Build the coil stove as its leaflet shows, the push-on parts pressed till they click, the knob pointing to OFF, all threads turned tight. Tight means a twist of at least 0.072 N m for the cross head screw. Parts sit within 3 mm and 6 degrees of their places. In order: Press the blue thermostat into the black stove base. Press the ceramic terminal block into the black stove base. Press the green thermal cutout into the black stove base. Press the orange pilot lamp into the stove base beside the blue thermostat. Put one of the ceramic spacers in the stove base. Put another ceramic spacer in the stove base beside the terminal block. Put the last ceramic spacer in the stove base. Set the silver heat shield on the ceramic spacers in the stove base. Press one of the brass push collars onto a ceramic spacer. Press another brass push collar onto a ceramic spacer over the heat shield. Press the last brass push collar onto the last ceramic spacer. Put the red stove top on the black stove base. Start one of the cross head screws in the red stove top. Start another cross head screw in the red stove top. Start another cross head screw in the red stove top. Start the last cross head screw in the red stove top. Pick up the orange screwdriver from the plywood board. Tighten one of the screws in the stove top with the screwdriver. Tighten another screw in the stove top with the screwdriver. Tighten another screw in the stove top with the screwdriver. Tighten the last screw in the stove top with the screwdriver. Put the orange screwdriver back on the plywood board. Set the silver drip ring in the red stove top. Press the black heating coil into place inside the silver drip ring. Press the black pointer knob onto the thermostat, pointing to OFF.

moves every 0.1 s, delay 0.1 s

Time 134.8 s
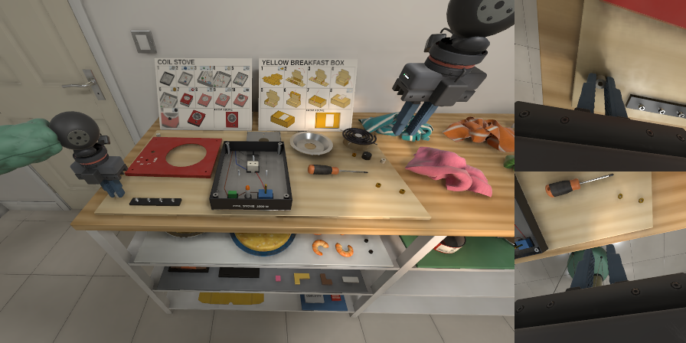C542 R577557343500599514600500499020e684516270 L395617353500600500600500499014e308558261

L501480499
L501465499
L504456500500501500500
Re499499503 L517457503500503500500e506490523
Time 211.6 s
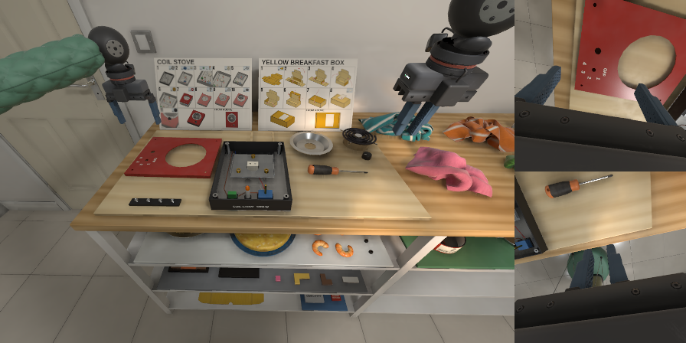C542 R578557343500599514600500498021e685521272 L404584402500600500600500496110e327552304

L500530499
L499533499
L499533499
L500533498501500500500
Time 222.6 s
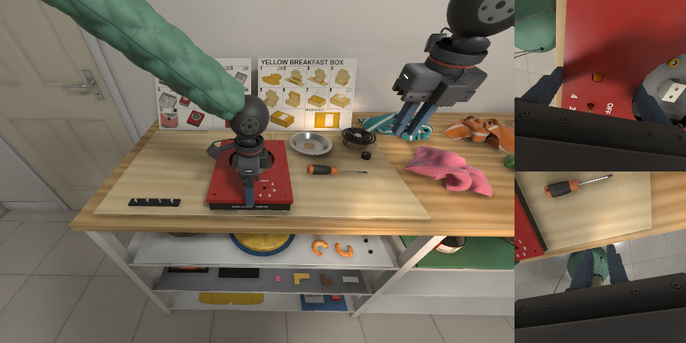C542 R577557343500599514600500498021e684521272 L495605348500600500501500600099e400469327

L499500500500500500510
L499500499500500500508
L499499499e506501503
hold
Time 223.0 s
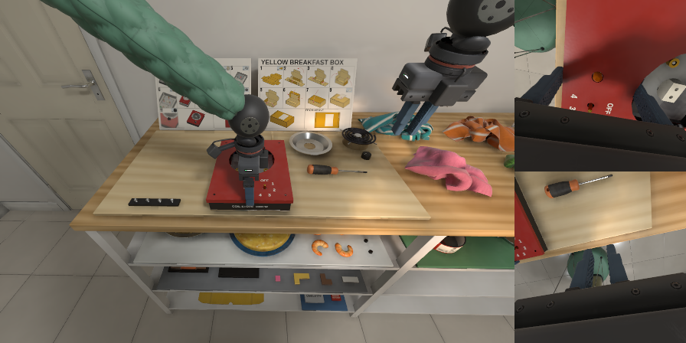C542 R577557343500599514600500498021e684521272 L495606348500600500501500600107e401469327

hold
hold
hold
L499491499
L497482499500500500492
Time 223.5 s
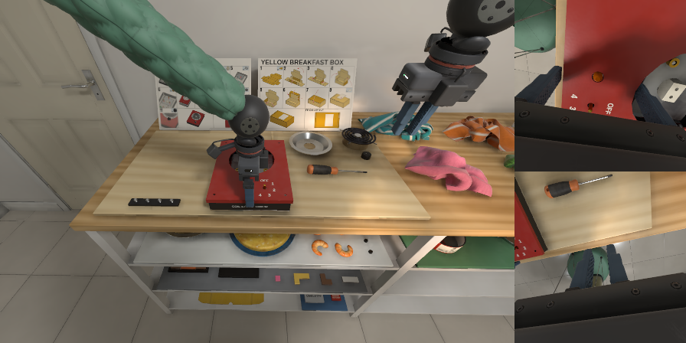C542 R577557343500599514600500498021e684521272 L495605348500600500501500600107e401468326

L487474499500502500500
L474472498500504500473
L456480498500508500500e452506479
L442492497500511500481e443513477
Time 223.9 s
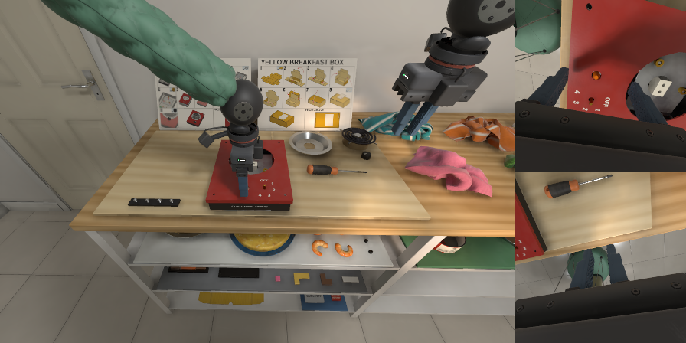C542 R577557343500599514600500498021e683521272 L488595348500600500505500600080e386467318

L435498498500512500500e438519475
L434499498500511500481e437523472
L435499498500511501500e440525468
L435499497500512501487e441528464
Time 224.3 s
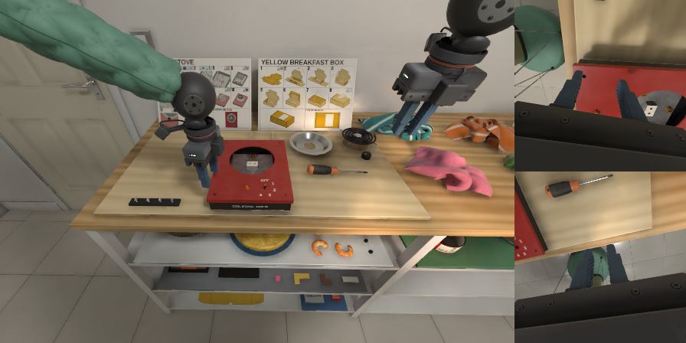C542 R577557343500599514600500498021e684521272 L463595347501600500522500598042e359476304

L436499497500512501500e443530461
L435499497500512500500e445533458
L437500497500511500500e447540458
L441499498500510501500e449550460
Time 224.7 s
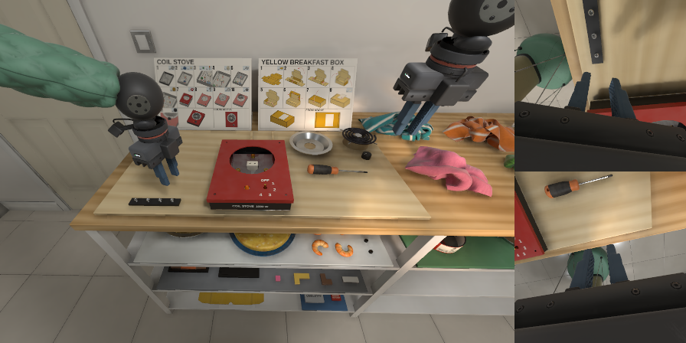C542 R578557343500599514600500498021e685521272 L436595347501600500539500592029e334490284

L447502498500509501500e456555465
L452504499500509501500e460561469
L466508499500507501500e472554482
L483513499e486538497
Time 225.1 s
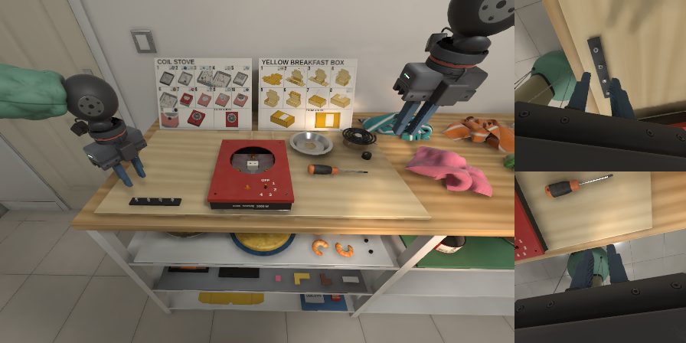C542 R578557344500599514600500498021e685521272 L416596346501600500550499586029e317515270

L495512500e495520505
L500505500
hold
hold
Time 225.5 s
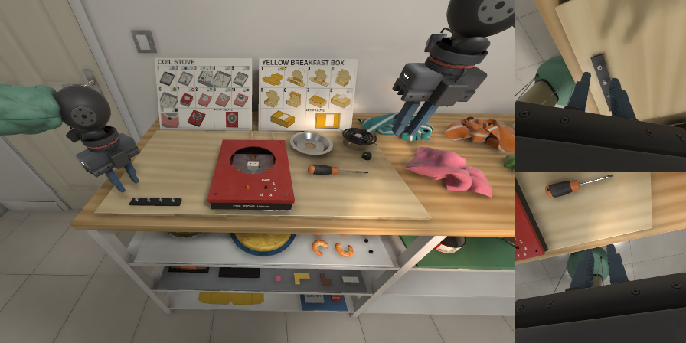C542 R578557344500599514600500498021e685521272 L413601346500600500552500586029e315521270

hold
hold
hold
L501499499
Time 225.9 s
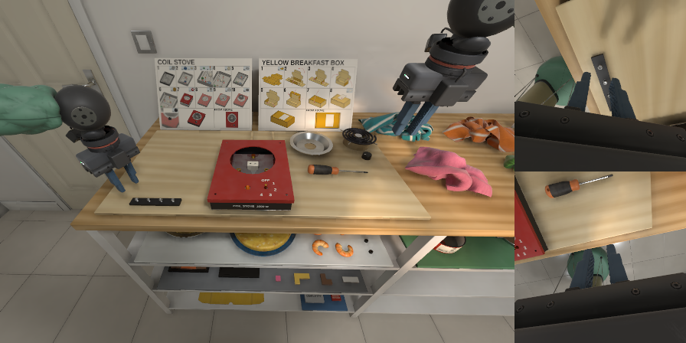C542 R578557343500599514600500498021e685521272 L413600346500600500552500586029e315521270

hold
hold
hold
L500507499e500507507
L500516499e498518509
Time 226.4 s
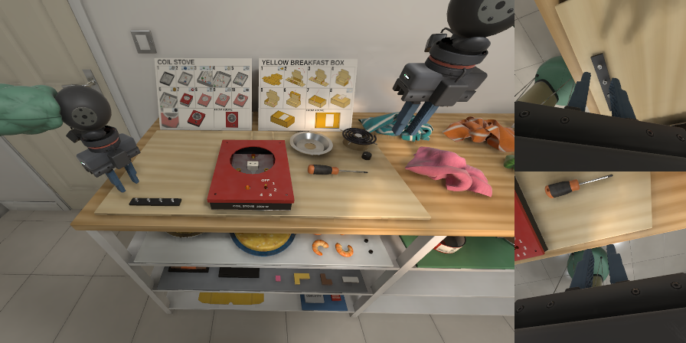C542 R578557343500599514600500498021e685521272 L413601346500600500552500586029e315522271

L500525499e497524510
L499527499e497527509
L500524499e497524508
L500517498e499518507
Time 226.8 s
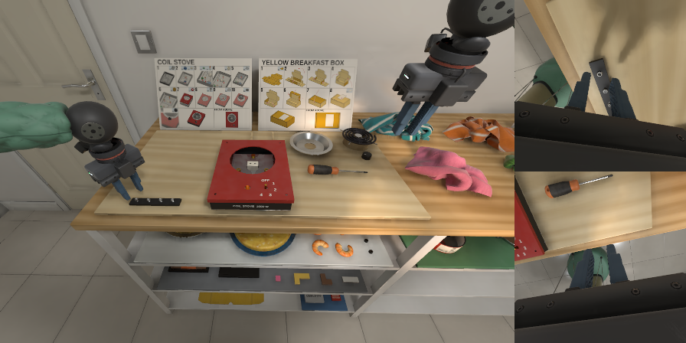C542 R578557343500599514600500498021e685521272 L413611346500600500552500586029e313533273

L500508498e500509505
hold
hold
L501498500501500500478
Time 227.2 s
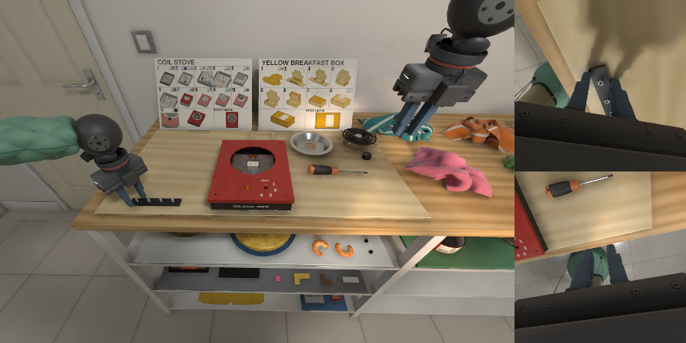C542 R578557343500599514600500498021e685521272 L413615346500600500552500586029e313536273

hold
L500498499500500500500
L500498499
hold
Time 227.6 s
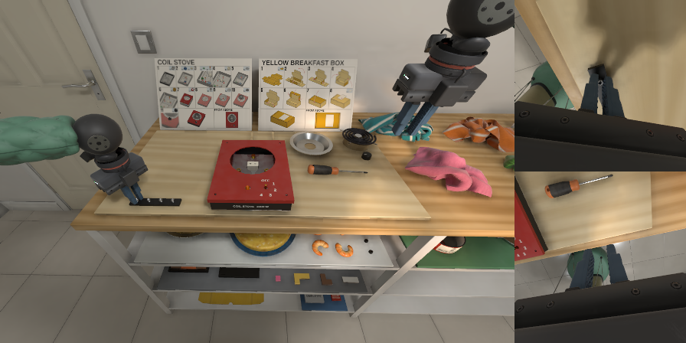C542 R578557343500599514600500498021e685521272 L413615346500600500552500586008e313536273

L500499499500500500497
hold
hold
hold
L501491499e501501503
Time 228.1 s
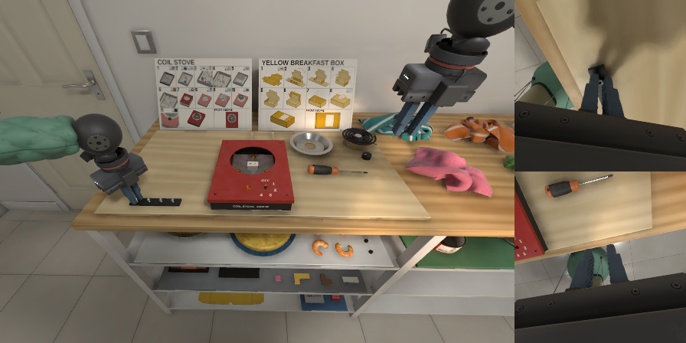C542 R578557343500599514600500498021e685521272 L413615346500600500552500586007e313536273

L501481499e500503501
L500469499
L501459500
L508456503500499500500
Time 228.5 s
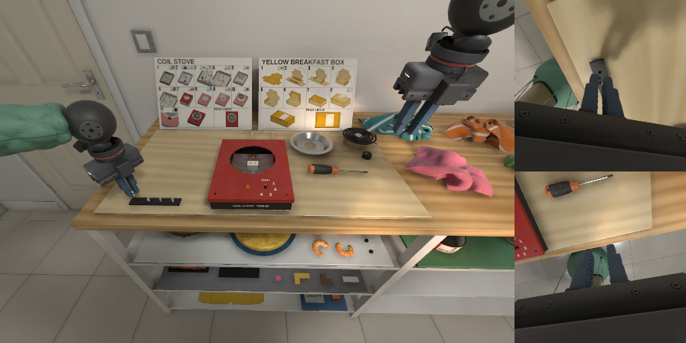C542 R578557343500599514600500498021e685521272 L413603346500600500552500586007e312535271

L518459508500497500500
L534472517500494500500
L547488524500492500500e534464558
L556497528500491500500e542463566
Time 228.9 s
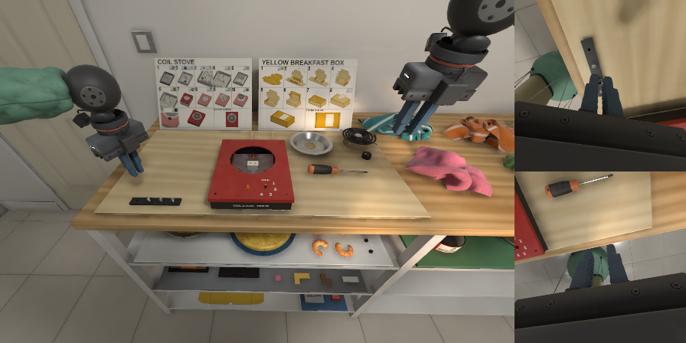C542 R578557344500599514600500498021e685521273 L426592353500600500545500589007e321524286

L556499528500490500500e545469563
L555499527500490500500e545476559
L555498526501490500500e549480557
L554499526501491500500e550483553
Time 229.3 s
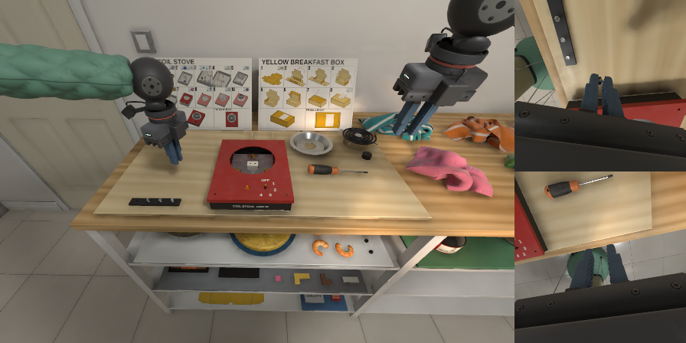C542 R578557343500599514600500498021e685521272 L449592365499600500532500595007e338512309

L555499528500491499500e552485550
L555499529500490499500e554488547
L554500528501490499500e555493544
L554499528501491499500e556493540
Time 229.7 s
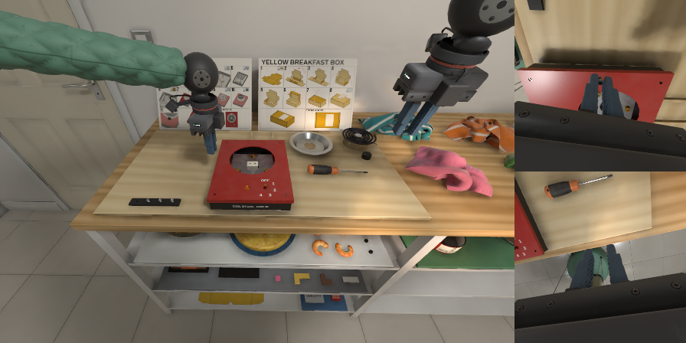C542 R577557343500599514600500498021e684521272 L472592377499600499518501598007e360506328

L554498528501491499500e560487536
L553499527501491500500e561490533
L554498527501490500500e560496531
L553499528500490500500e558505530
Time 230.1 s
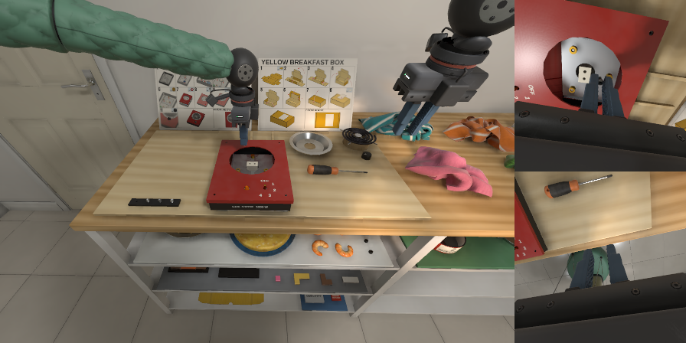C542 R577557343500599514600500498021e684521272 L495592389499600500505500600007e383501341

L553498529501491499500e559505527
L547500525501492499500e554507523
L541500521501492499500e547508519
L527503514501494499500
